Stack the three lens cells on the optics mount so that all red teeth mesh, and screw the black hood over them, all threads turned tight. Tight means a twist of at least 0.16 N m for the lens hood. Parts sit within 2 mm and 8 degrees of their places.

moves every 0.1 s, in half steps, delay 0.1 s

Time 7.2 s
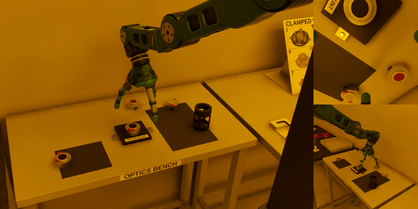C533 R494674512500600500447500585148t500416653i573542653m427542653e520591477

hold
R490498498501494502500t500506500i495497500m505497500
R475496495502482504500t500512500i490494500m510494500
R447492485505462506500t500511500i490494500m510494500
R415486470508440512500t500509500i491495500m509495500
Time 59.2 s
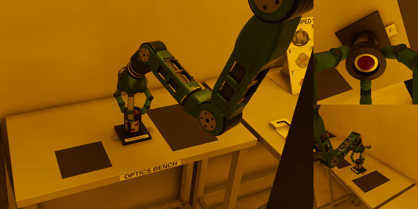C533 R487670494500600500583500445053t500464652i531518652m471516652e544630438

R501494502t500499500i501501500m499501500
R500476500t500499500i502501500m499501500
R500454500t500495500i505503500m495503500
R503426496500498500500t500488500i509505500m488507500
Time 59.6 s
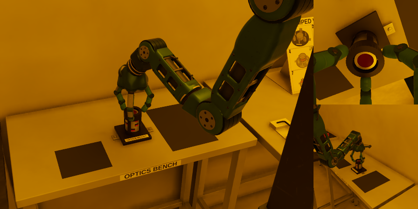C533 R487667495500600500582500443058t500462652i533519652m469518652e544630438

R505410493500496500500t500488500i511506500m487507500
R509420491500494500500
R509442491500494500500
R506468495
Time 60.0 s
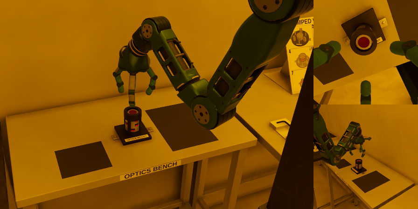C533 R488650493500600501584501446084t500450652i543525652m456525652e541629441

R502488499497498499500
hold
hold
hold
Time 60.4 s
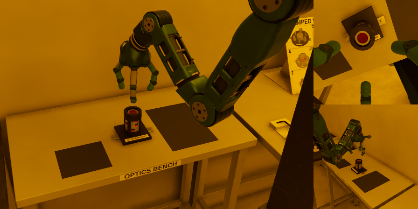C533 R489648493500600500585500447085t500449652i544525652m456526652e540628443

hold
hold
hold
hold
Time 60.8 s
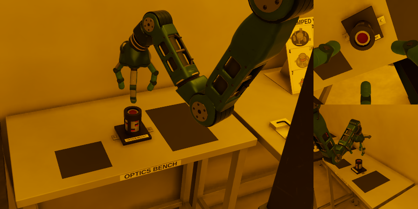C533 R489648493500600500585500447085t500449652i544525652m456526652e540628443

hold
hold
hold
hold
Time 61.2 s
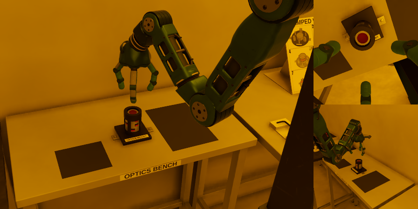C533 R489648493500600500585500447085t500449652i544525652m456526652e540628443

done
